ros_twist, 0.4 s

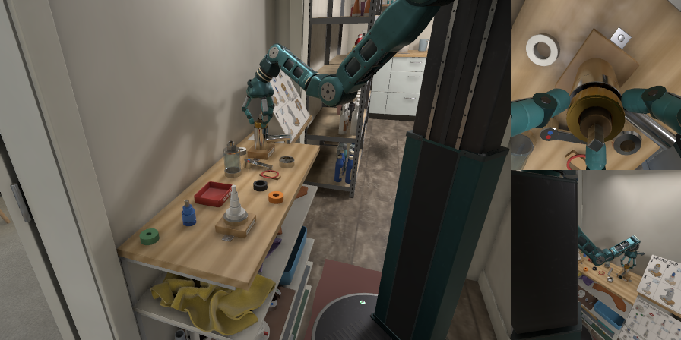R 234 -511 1034, 0 0 -100, -76 65 0, 49, tips 0 -33 152, 29 17 152, -28 16 152. Base. Camera 756 523 1381, -39 -82 -43, -90 44 -3

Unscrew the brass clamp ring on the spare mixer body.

twist: {linear: {x: 0.002, y: -0.001, z: 0.001}, angular: {x: -0.02, y: -0.01, z: -0.86}}
gripper: {position: 0.049}
thumb: {thumb_x: 0.000, thumb_y: 0.000, thumb_z: 0.000}
index: {index_x: 0.000, index_y: 0.000, index_z: 0.000}
middle: {middle_x: 0.000, middle_y: 0.000, middle_z: 0.000}
cmd_vel: {linear: {x: 0.000, y: 0.000}, angular: {z: 0.000}}
